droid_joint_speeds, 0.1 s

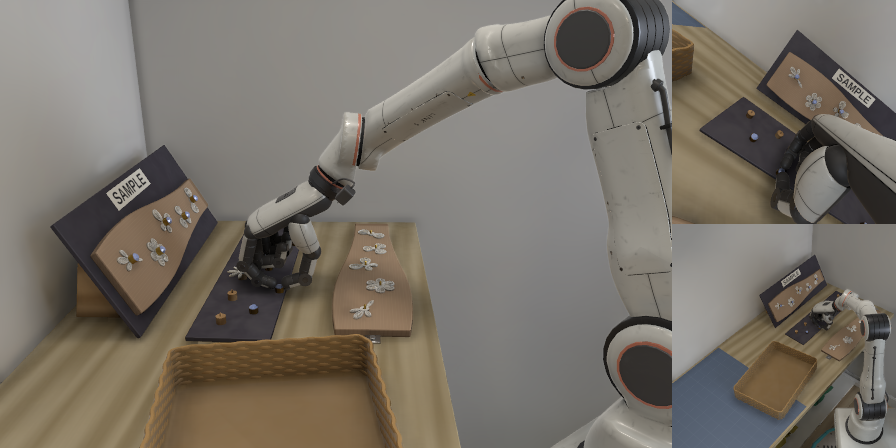R joints 83 15 106 31 44 -84, 240 -571 12, 2 -1 -100, 77 -64 2, 0, tips 25 51 155, 26 79 157, 9 62 98, -14 57 87, -30 57 79. Torso joints 321. Base. Camera 699 259 482, -54 -77 -35, -82 58 -1

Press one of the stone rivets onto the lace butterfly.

[0.00, 0.00, 0.00, 0.00, 0.00, 0.00, 1.00, 0.000, 0.000, 0.000, 0.000, 0.000, 0.000, 0.000, 0.002, -0.015, 0.000, 0.005, -0.014, 0.003, 0.004, -0.012, 0.000, 0.000, 0.000, 0.00]
